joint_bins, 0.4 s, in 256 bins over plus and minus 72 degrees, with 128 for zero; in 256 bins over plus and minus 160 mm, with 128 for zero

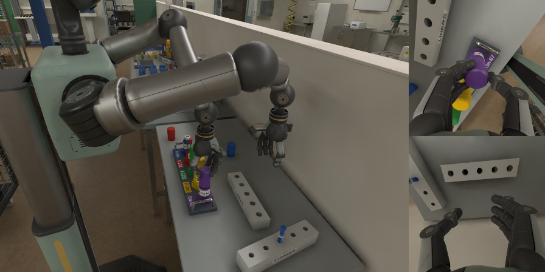R joints 112 25 -123 80 -71 24 63, 619 -204 220, 0 0 -100, 17 98 0, 55, tips 0 -37 145, 23 35 146, 0 35 147, -23 35 147. L joints 118 -15 -120 100 -49 20 -143, 398 -121 162, 2 0 -100, -98 -20 -2, 36, tips 0 27 145, 23 -10 147, 0 -27 146, -23 -16 146. Torso joints 826. Base. Camera 84 -775 721, 37 79 -49, 91 -41 2

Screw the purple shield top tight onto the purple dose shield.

128 128 128 128 128 128 128 110 128 128 128 128 128 128 128 128 128 128 128 128 131 127 125 129 133 130 106 47 128 149 137 128 117 133 128 117 132 128 116 133 128 128 128 128
